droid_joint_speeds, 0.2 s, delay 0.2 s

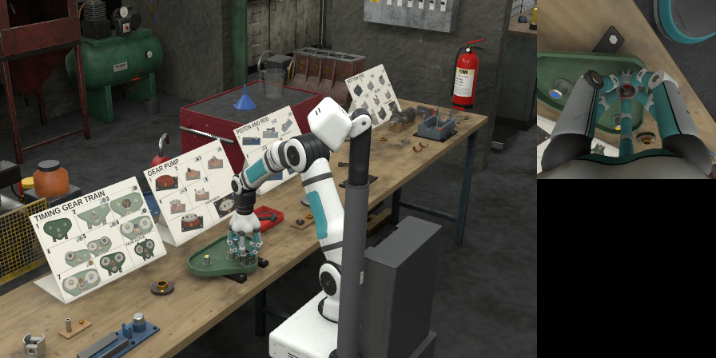R joints 20 25 104 0 51 -102, 555 -175 80, 0 0 -100, 14 99 0, 27, tips 0 -23 147, 23 -8 147, 14 17 146, -12 16 145, -19 -8 146. Torso joints 627. Base. Camera -710 1381 1247, 55 -73 -41, -80 -60 0

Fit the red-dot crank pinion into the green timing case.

[0.00, 0.08, 0.02, 0.00, -0.09, 0.00, 0.92, 0.000, 0.000, 0.005, 0.000, 0.000, 0.000, 0.000, 0.005, 0.005, 0.000, 0.000, 0.000, 0.000, 0.000, 0.005, 0.000, 0.000, 0.000, 0.00]
